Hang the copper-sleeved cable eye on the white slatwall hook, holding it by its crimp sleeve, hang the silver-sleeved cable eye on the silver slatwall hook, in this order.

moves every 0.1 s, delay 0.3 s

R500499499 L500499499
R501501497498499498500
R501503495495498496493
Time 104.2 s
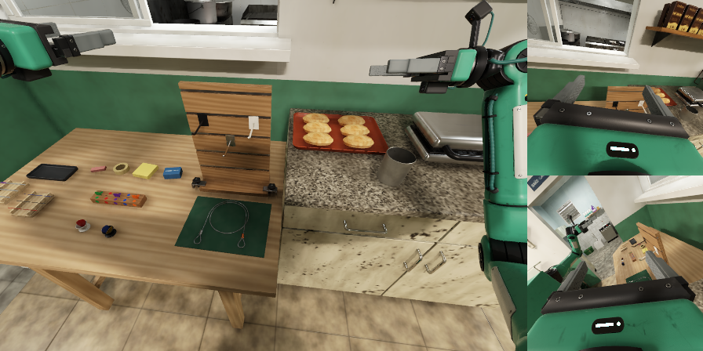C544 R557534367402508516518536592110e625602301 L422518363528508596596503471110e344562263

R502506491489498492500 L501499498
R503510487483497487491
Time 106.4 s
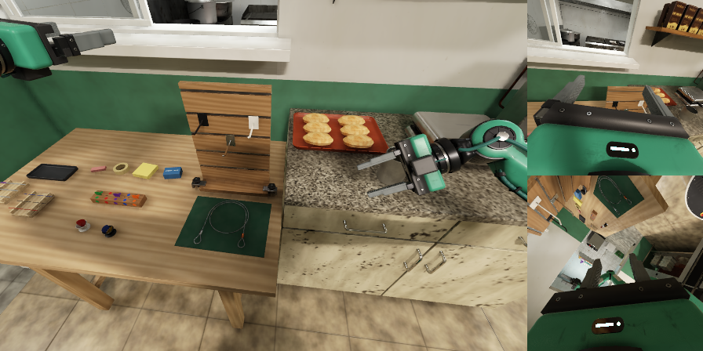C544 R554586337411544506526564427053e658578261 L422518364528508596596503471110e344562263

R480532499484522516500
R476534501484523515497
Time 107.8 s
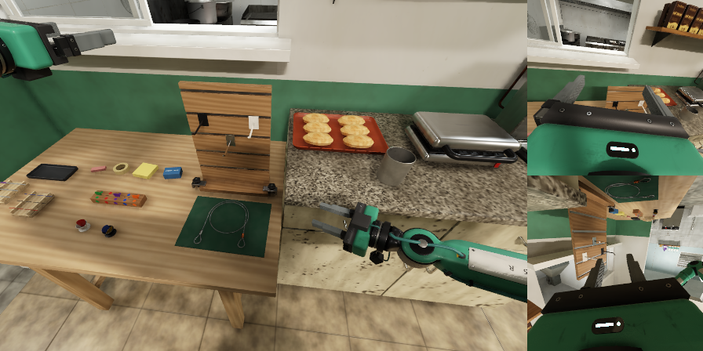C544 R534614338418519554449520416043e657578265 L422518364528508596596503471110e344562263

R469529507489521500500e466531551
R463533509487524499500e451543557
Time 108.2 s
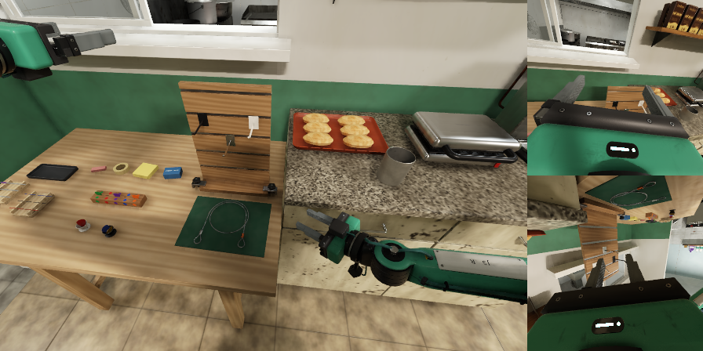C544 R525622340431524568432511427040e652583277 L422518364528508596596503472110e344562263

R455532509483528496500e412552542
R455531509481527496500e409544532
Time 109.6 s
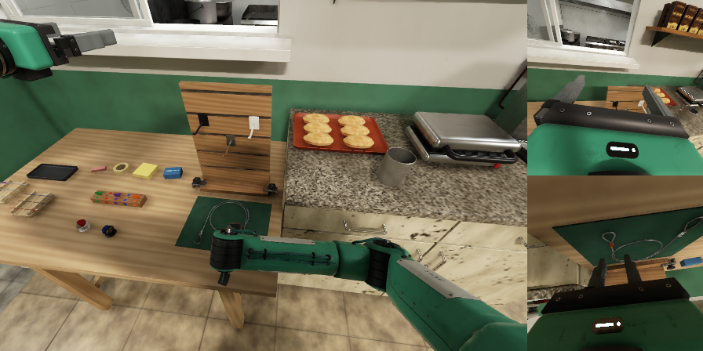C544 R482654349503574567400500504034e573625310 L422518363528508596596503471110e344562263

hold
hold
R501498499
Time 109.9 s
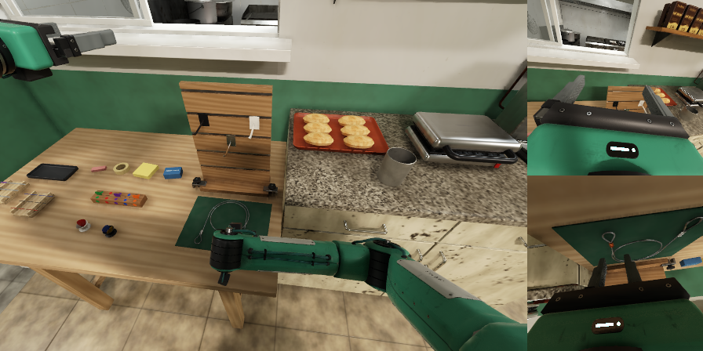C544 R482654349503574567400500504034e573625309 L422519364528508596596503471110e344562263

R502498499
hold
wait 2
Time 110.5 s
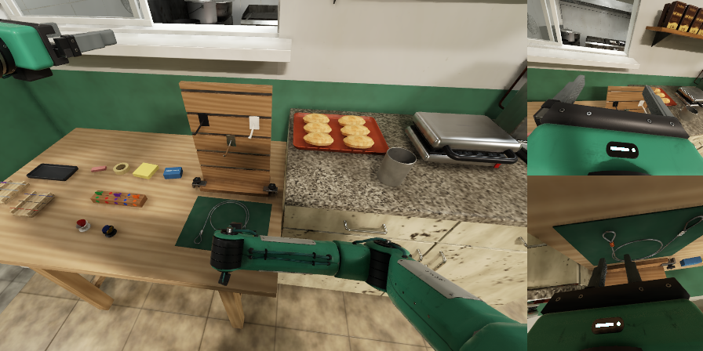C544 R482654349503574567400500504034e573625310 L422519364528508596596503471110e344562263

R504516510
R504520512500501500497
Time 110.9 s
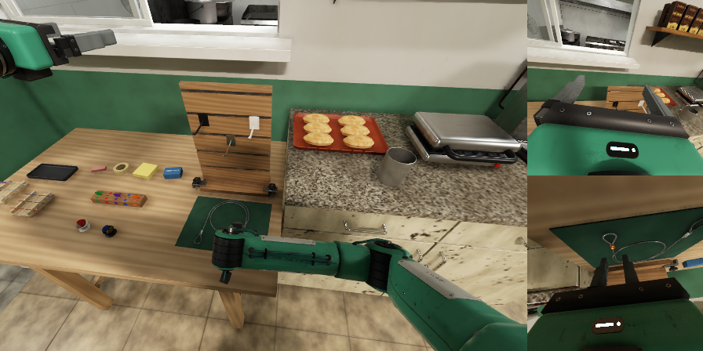C544 R483657351503574567400500505028e573625309 L422519364528508596596503471110e344562263

R501505500
hold
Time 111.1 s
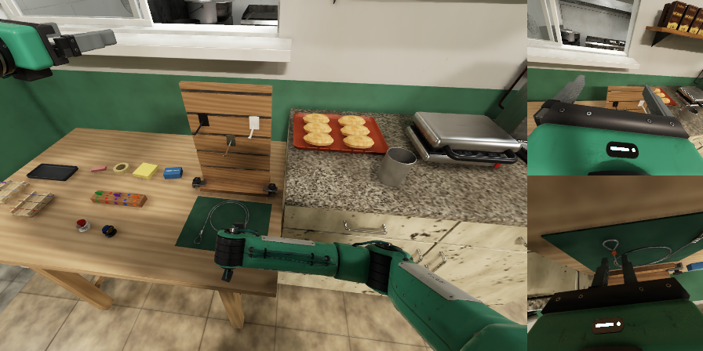C544 R484662354504574567400500506024e574626308 L422519364528508596596503471110e344562263

hold
R501501499500500500476
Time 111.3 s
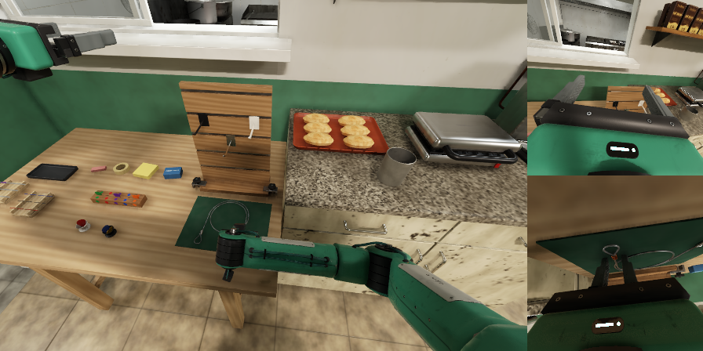C544 R484664355504574567400500506024e574626308 L422518364528508596596503471110e344562263

hold
hold
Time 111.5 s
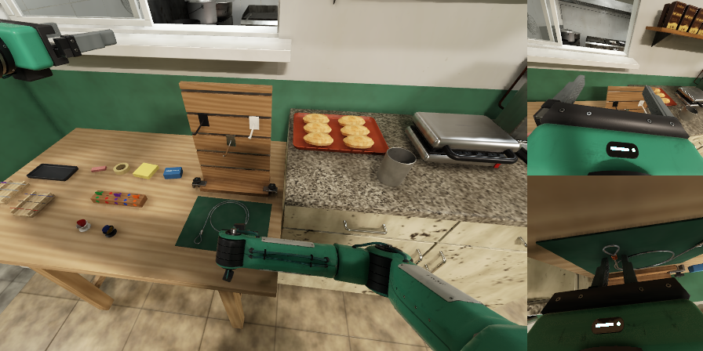C544 R484664355504574567400500506024e574627308 L422519364528508596596503471110e344562263

hold
hold
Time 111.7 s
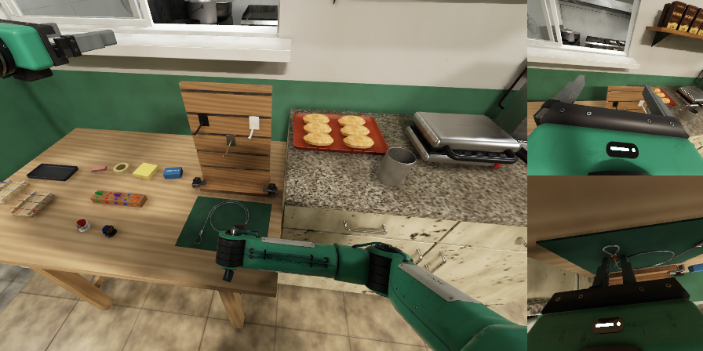C544 R484664355504574567400500506009e574627308 L422519364528508596596503471110e344562263

hold
R501494499500498498500e500494506
R501485499501495496500e500490510
R501471500503490490500e500483516
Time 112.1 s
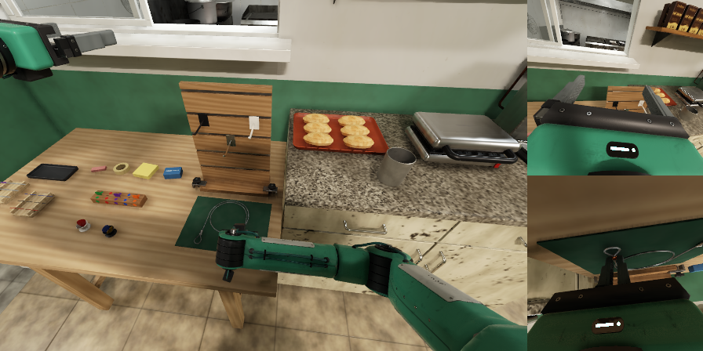C544 R484664355504574567400500506009e574626308 L422519364528508596596503471110e344562263

R501463500504485484500e499475522
R502462503503482481500e499470525
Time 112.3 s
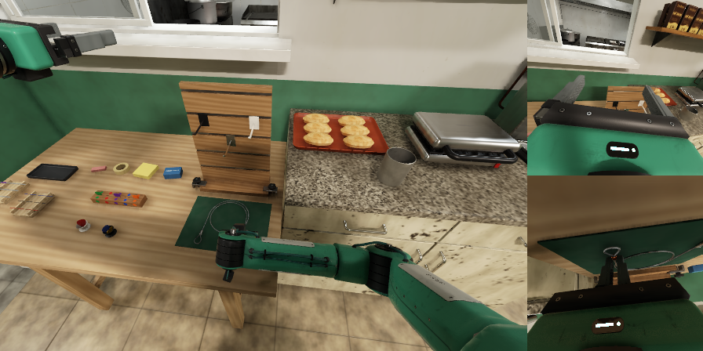C544 R484663355504574567400502505009e574626309 L422519364528508596596503471110e344562263

R503466506502480479500e500467525
R503469508502480477500e500465524 L501499499
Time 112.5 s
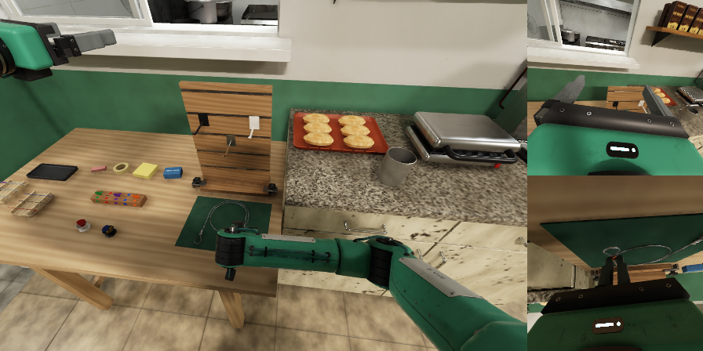C544 R484657355504572569400509497009e574622312 L422519364528508596596503471110e344562263

R503472509502480477500e499465521
R503475509501481477500e499465519
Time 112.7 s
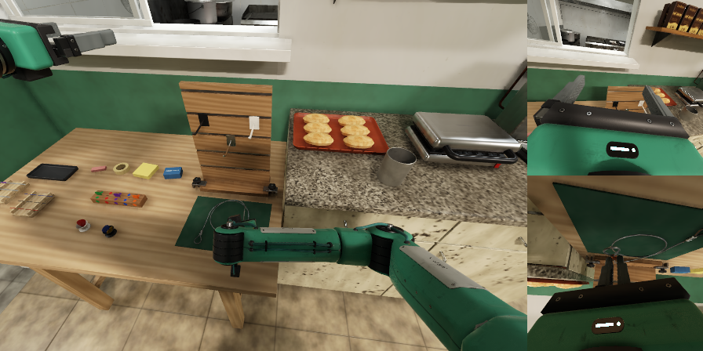C544 R484649356505569572404523484009e574615317 L422518363528508596596503471110e344562263

R503476508500481477500
R503475508500481477500
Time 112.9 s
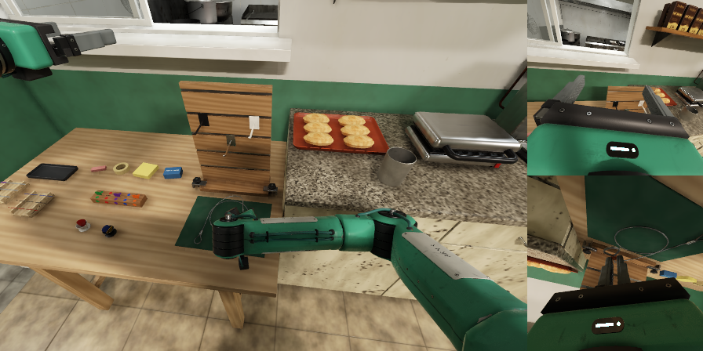C544 R485641358505567574416544467009e575604325 L422518363528508596596503471110e344562263

R503476509501481477500
R503477510501481476500
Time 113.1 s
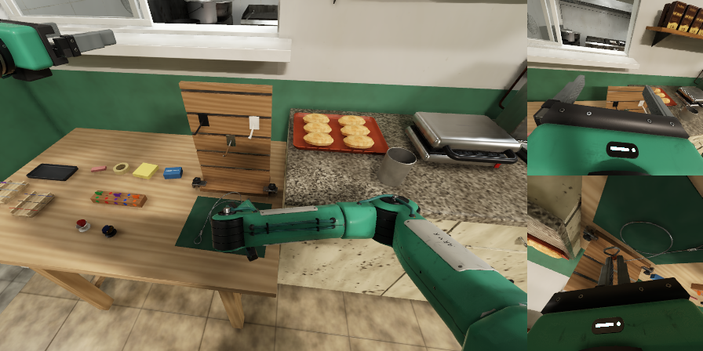C544 R485637360506565575427555458009e575600327 L422519363528508596596503471110e344562263

R503477509500482476500e498461512
R503477508500482476500
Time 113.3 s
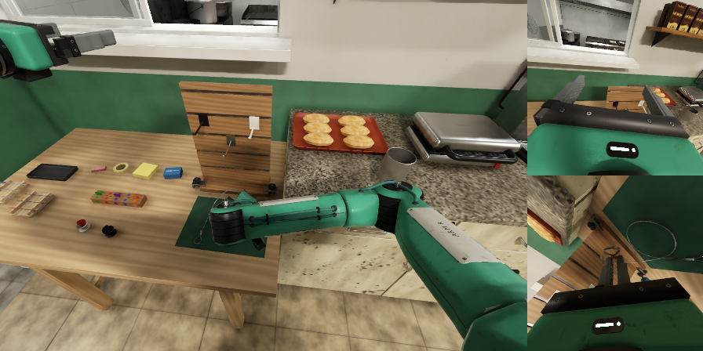C544 R486632362506564576446566449009e575592330 L422519363528508596596503471110e344562263

R503478508499482476500
R503479509499482476500
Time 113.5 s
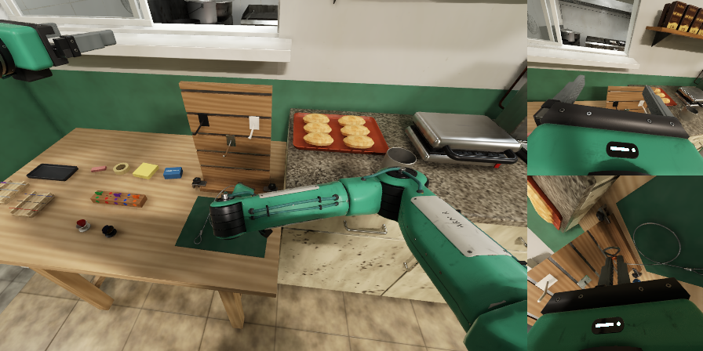C544 R486627364506562578467575443009e574584333 L422519363528508596596503471110e344562263

R504479509499482475500
R504480509499482475500
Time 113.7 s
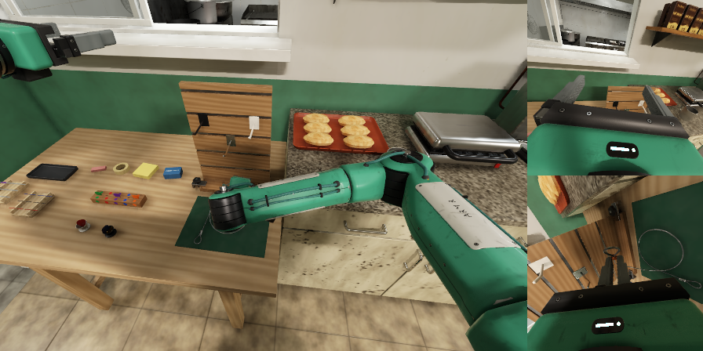C544 R487622366507561579490579440009e574575335 L422519363528508596596503471110e344562263

R503481508499483475500e496464502 Le500502501
R503482508499483476500e494464500
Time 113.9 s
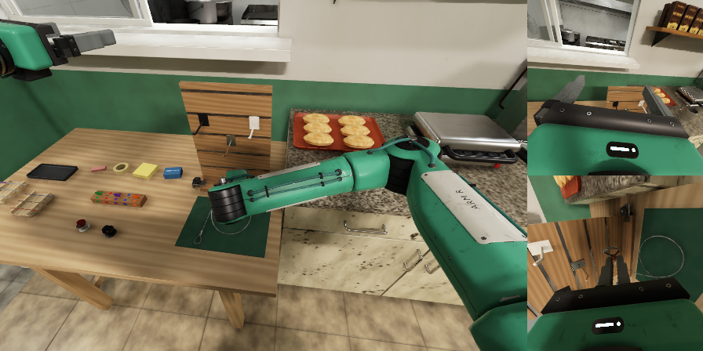C544 R487617368507560579513578439009e574568337 L422519363528508596596503471110e344562263

R503482508498483476500e497467499 Le500501501
R504483508498483475500
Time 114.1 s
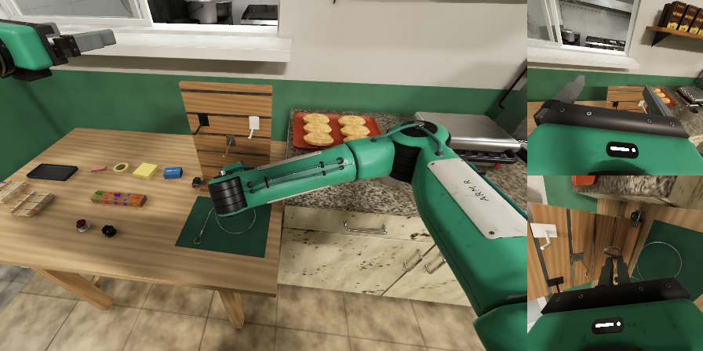C544 R488612371508559580542571444009e573555337 L422519363528508596596503471110e344562263

R504483508498483475500
R503485508498483475500
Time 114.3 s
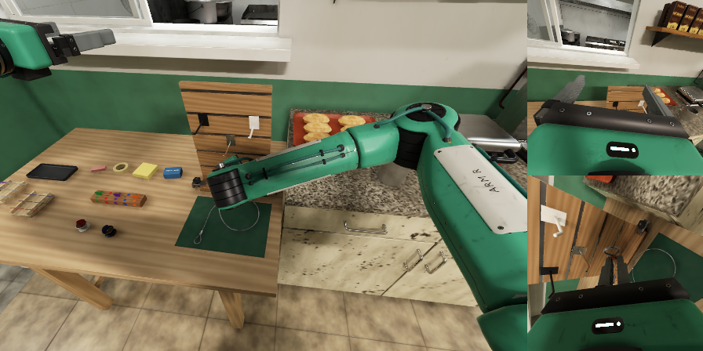C544 R488607373508558581562561450009e572547337 L422517363528508596596503471110e344561263

R503485508498483476500
R503486508498484477500
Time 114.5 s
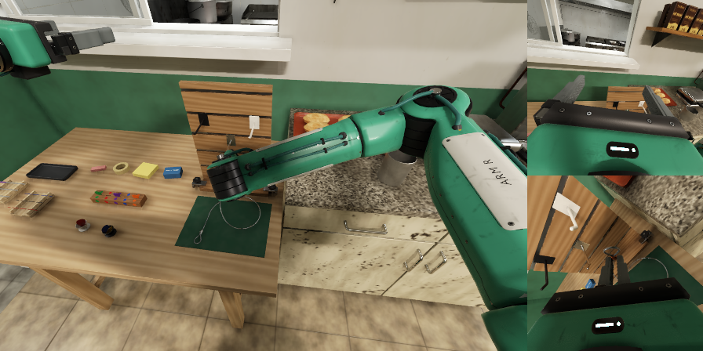C544 R489605375508558581575550456009e572544337 L422518363528507596596503471110e344562263

R503488507498486479500
R502491504498490485500
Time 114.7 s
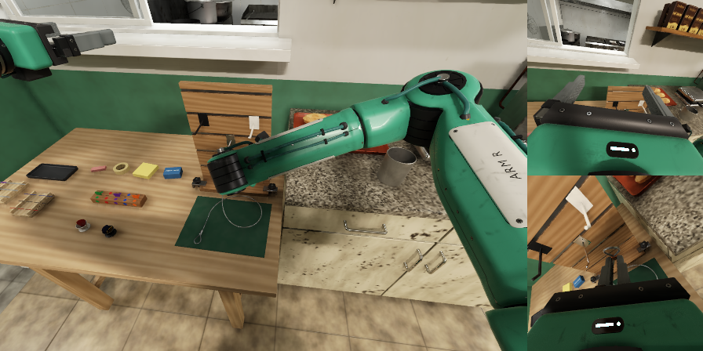C544 R489602377509558581588534466009e571538336 L422518363528508596596503471110e344562263

R502494502499494491500
R502497500499497496500
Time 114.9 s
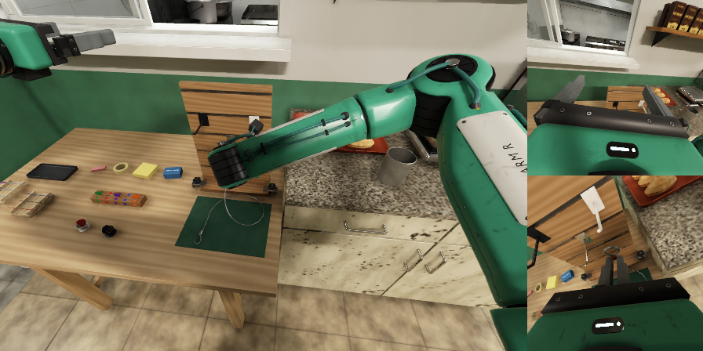C544 R489599379509557582596517478009e571532335 L422518363528508596596503471110e344562263

R502499499500499499500
hold
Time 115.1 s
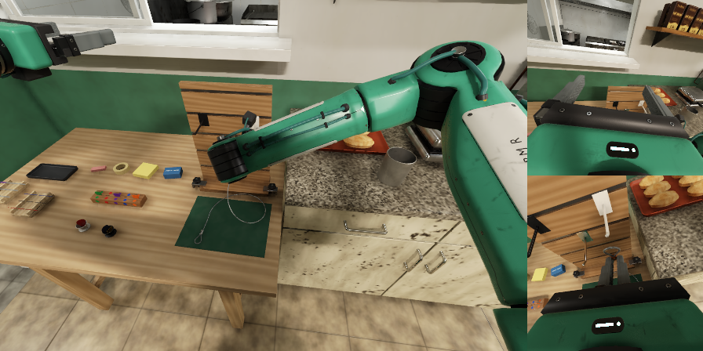C544 R490597380509557581599504486009e570529334 L422518363528508596596503471110e344562263

R501499499
hold
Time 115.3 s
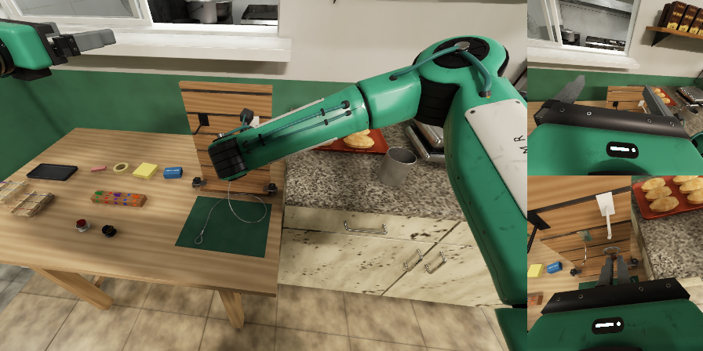C544 R490597381509558581599500488009e570528334 L422518363528508596596503471110e344562263

hold
hold
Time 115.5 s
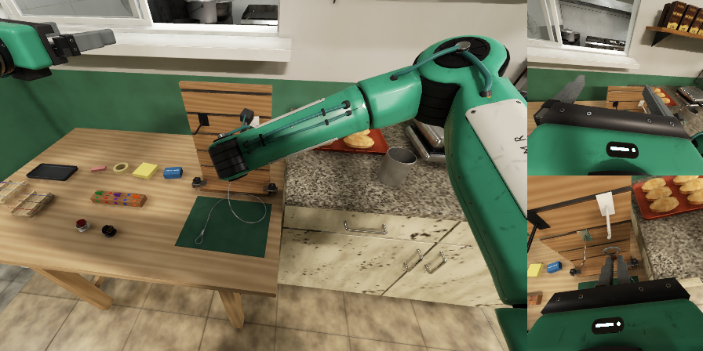C544 R490597381509557581599500489009e570528334 L422518363528508596596503471110e344562263

R501500503
R501500508499500500500
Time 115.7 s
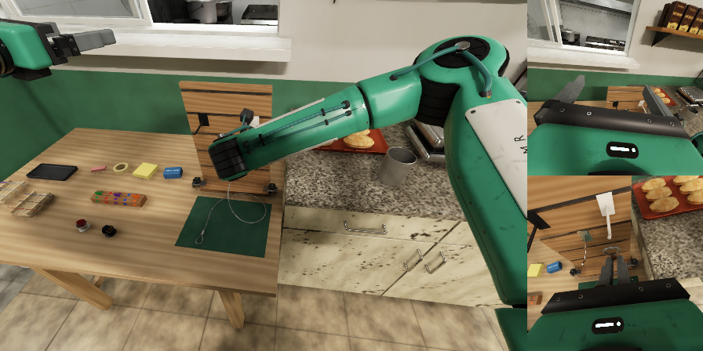C544 R490597381509557581599500489009e570528334 L422518363528508596596503471110e344562263

R501501513e499502501
R502502517499499501500e499503501
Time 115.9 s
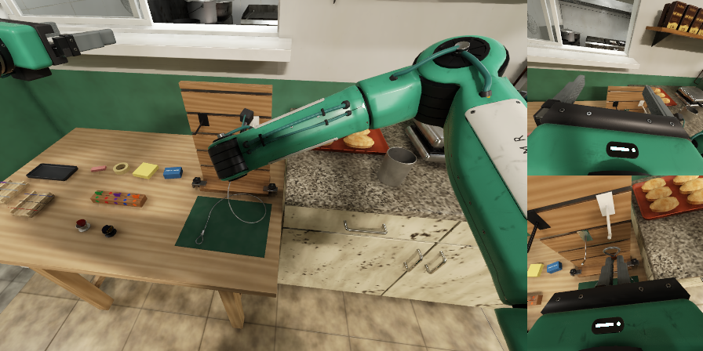C544 R490597381509557581599500489009e570528334 L422518363528508596596503471110e344562263

R502502515500499500500
R503502512501500500500
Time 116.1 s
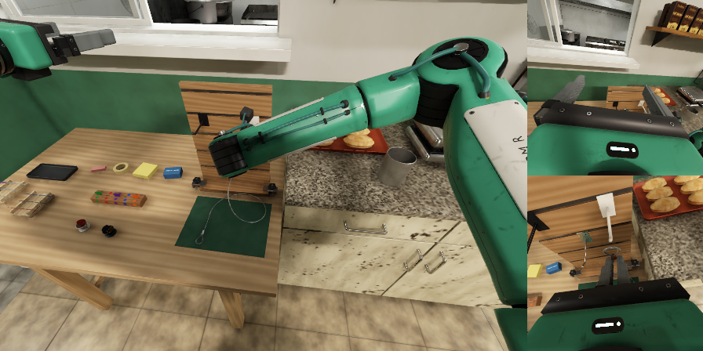C544 R490598384509558581599500489009e570528334 L422518363528508596596503471110e344562263

R502503511504500500500
R502504511506500500500
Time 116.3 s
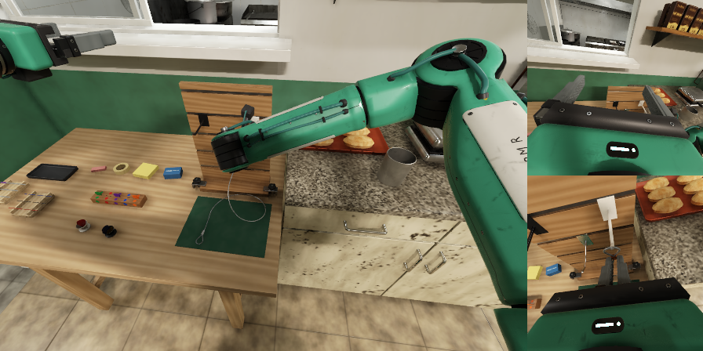C544 R490598388509559581599500489009e570529334 L422519363528508596596503471110e344562263

R503503512507500499500
R503501512508500499500
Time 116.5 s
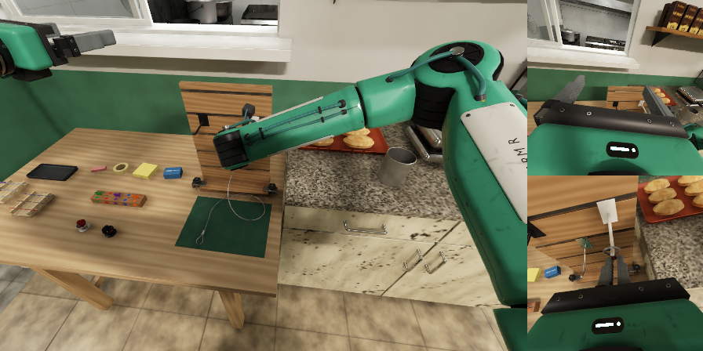C544 R490599390509557581599500489009e570529334 L422519363528508596596503471110e344562262

R502501511508500499500
R502502511507500499500
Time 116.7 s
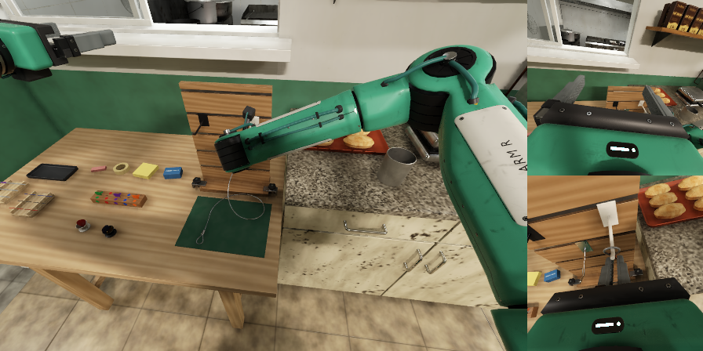C544 R490600393509553584599500489009e569531335 L422519363528508596596503471110e344562263

R502502510506500500500
R502501508505500500500
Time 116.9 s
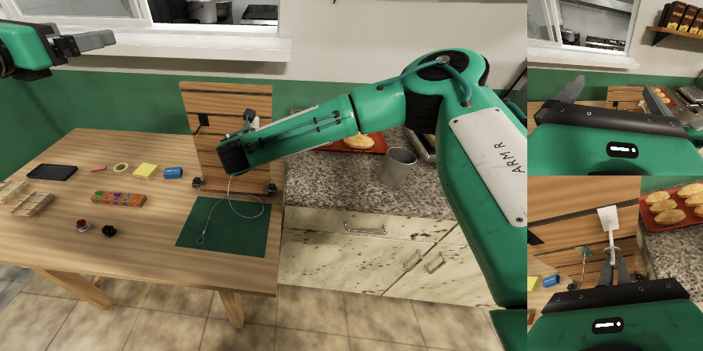C544 R491601396510548587599500489009e568532335 L422519363528508596596503471110e344562262

hold
R502499500501500500500
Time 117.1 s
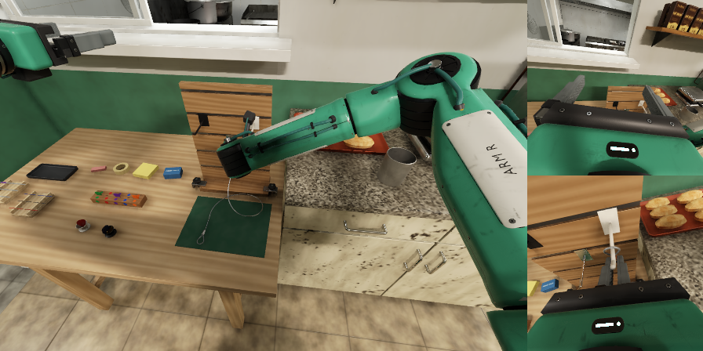C544 R491602399510544589599500489009e567533335 L422519363528508596596503471110e344562262

hold
hold
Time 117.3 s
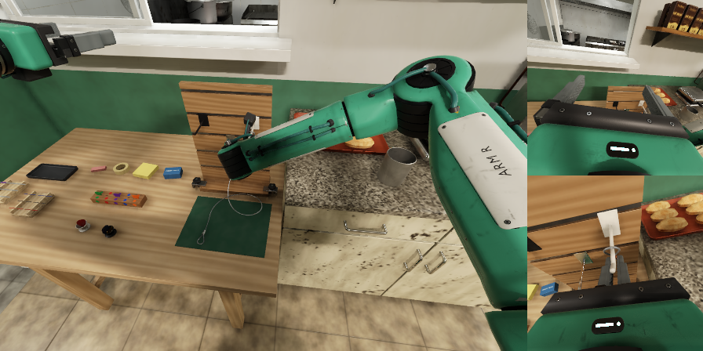C544 R491602400510541591599500489009e567535336 L422519363528508596596503471110e344562262

R501499499500500500536
hold
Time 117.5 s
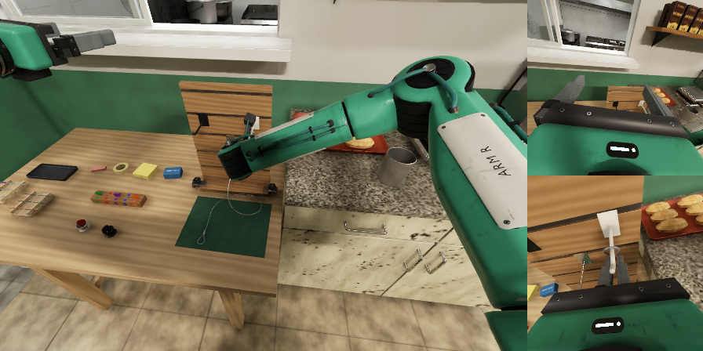C544 R491602400510541591599500489009e566535336 L422519363528508596596503471110e344562262

hold
hold
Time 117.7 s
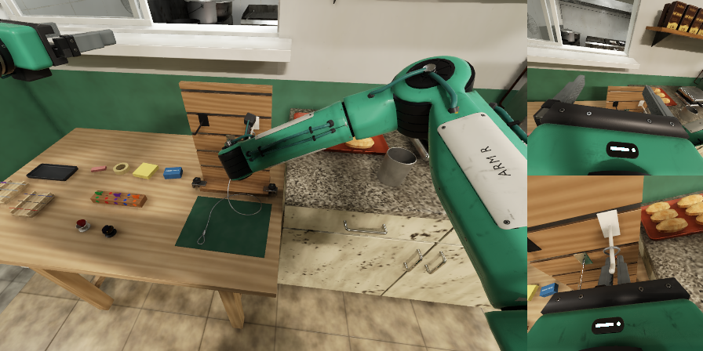C544 R491602400510541591599500489009e567535336 L422519363528508596596503471110e344562262

R501499497
R500500492500500501500
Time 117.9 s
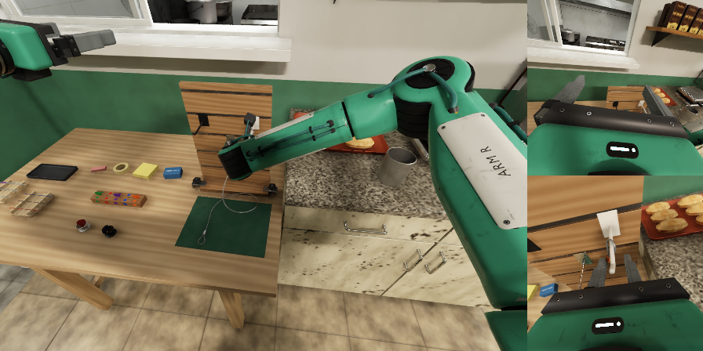C544 R491602401510541591599500489045e566535336 L422519363528508596596503471110e344562262

R499501484499501503507
R498502473497502505500e499500500
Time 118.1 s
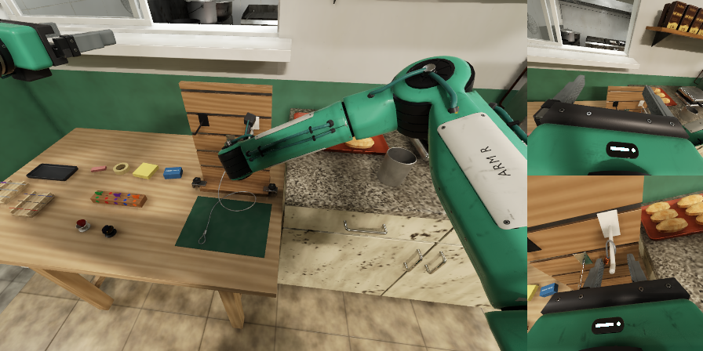C544 R491602400510541591599500489045e566535336 L422519363528508596596503471110e344562262

R497504463496504508508
R493508460497507514500
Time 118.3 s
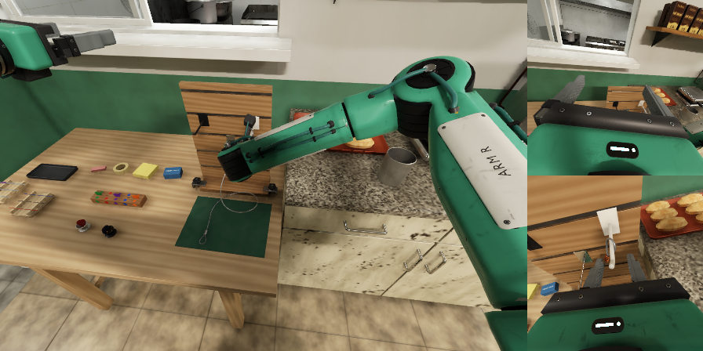C544 R491602398510541591599501489045e567535336 L422519363528508596596503471110e344562262

R489513462498511520500
R487515471499513524500
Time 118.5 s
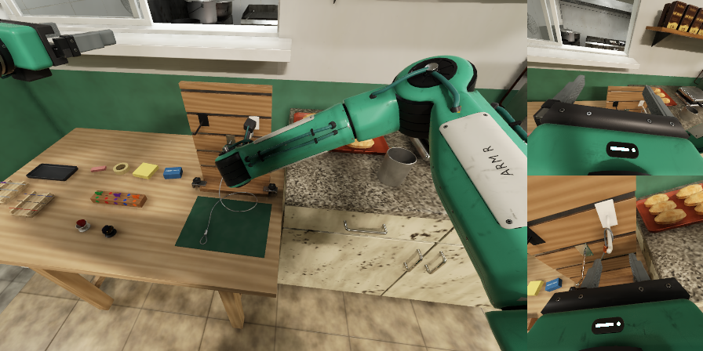C544 R490603391510544589599505487054e567535336 L422519363528508596596503471110e344562262

R487516479500514526496
R487516484501515526500
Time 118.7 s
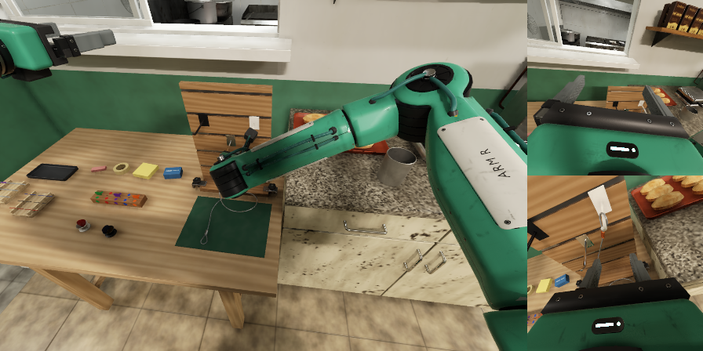C544 R488605383510547588596518480054e567537336 L422518363528508596596503471110e344562263

R487515487501515526495e491532502
R487515488501515526500
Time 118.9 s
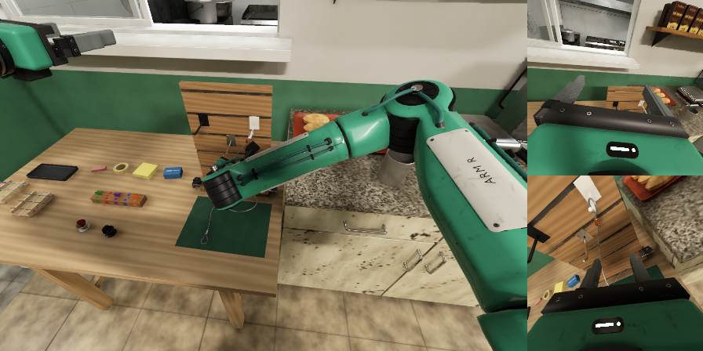C544 R485609377509550586589536470054e566544337 L422519363528508596596503471110e344562263

R487515488501516527500
R487515489501516526500
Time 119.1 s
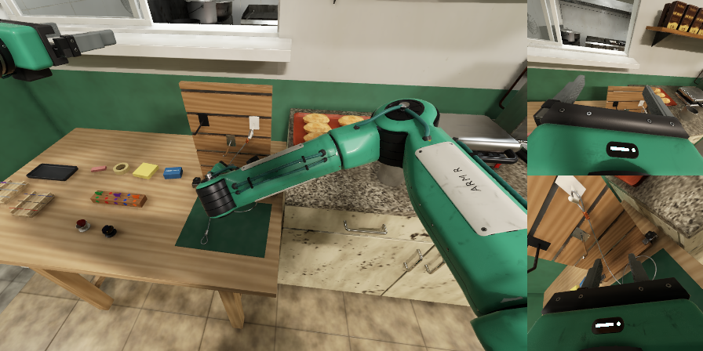C544 R482613374509551585576552460048e564552338 L422519363528508596596503471110e344562263

R487516489501516526496
R487516489501517526500
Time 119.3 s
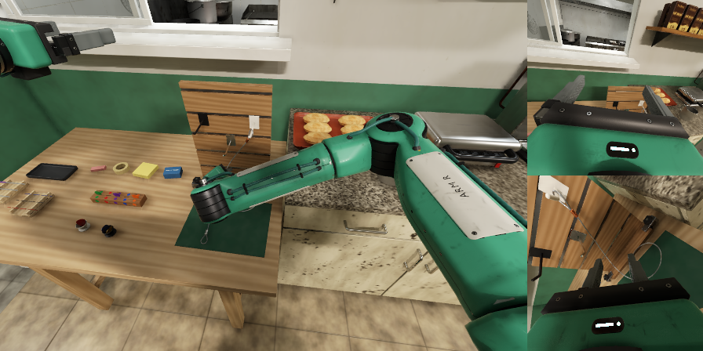C544 R478617371509553584553569451048e562562338 L422518363528508596596503471110e344562263

R488516490500517525500e490531493
R488516491500517525500
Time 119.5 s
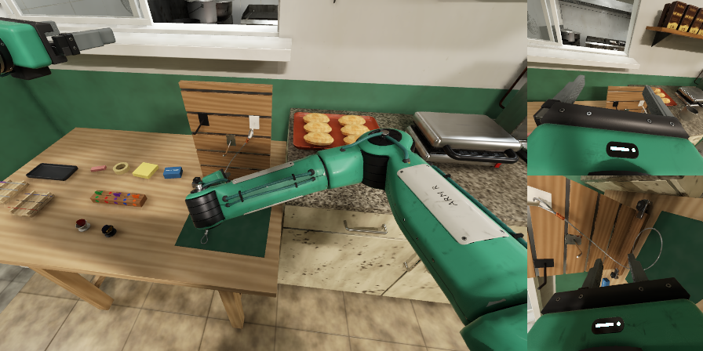C544 R476619369509554584537576447044e561566337 L422518363528508596596503471110e344562263

R487517491500517525497
R487518491500517525500
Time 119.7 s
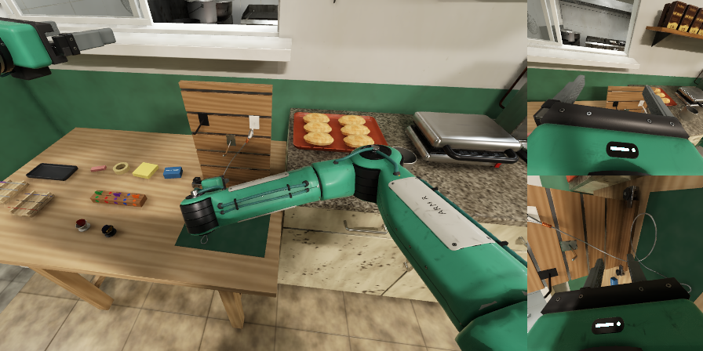C544 R473623367509556582514581443044e559575336 L422518363528508596596503471110e344562263

R487517491500518525500
R487517491499518525500
